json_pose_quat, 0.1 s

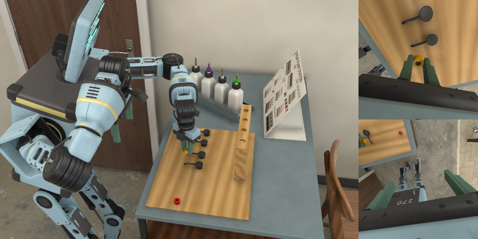R 318 -181 433, 0 0 -100, 0 -100 0, 110. L 459 102 113, 1 -1 -100, 86 -52 2, 23. Base. Camera 724 -1072 1172, -19 78 -60, 98 22 -4
{"right": {"position": [0.318, -0.181, 0.433], "rotation": [0.000, 1.000, 0.000, -0.001], "gripper": 0.110}, "left": {"position": [0.459, 0.102, 0.113], "rotation": [0.008, 0.871, 0.492, 0.002], "gripper": 0.023}, "base": [0.000, 0.000, 0.000]}

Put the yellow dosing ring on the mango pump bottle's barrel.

{"right": {"rotation": [0.001, 1.000, 0.000, -0.001]}, "left": {"position": [0.453, 0.151, 0.133], "rotation": [0.005, 0.871, 0.492, 0.000], "gripper": 0.018}}
